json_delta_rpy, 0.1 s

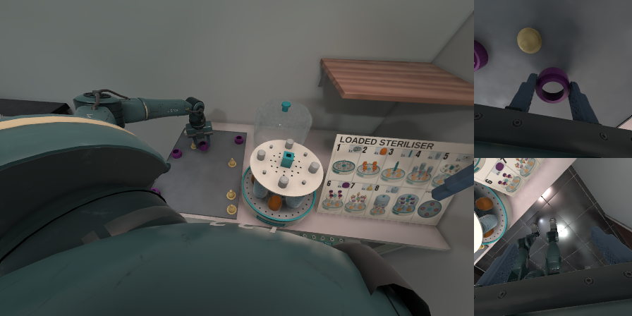R 404 -213 357, 0 0 -100, 0 -100 0, 110. L 445 514 56, 1 0 -100, 76 -65 0, 47. Base. Head 36 49. Camera 92 47 596, 53 39 -75, 59 -80 0

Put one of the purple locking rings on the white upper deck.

{"left": {"position": {"x": 3.6, "y": -16.0, "z": 15.8}, "rotation": {"roll": -0.3, "pitch": 0.2, "yaw": -2.4}, "grip": 0.38}}
